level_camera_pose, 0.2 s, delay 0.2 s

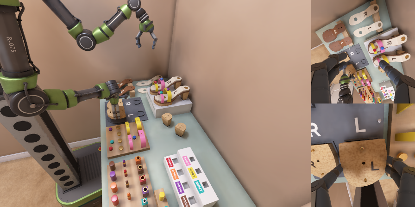R -226 668 701, 0 100 0, 29 0 -96, 91, tips 0 -53 145, 12 56 147, -12 54 146. L -44 328 969, 0 100 0, 97 0 -23, 74, tips 0 46 145, 12 -45 147, -12 -45 147. Base. Camera 1539, 3 64 77, 100 -5 0
R444667425500600500529500404091t500500500i500500500m500500500 L489582492500600500597500477074t500500500i500500500m500500500 B500500500

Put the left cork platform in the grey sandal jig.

R443671426500600500529500404076t500526498i500476500m500477499
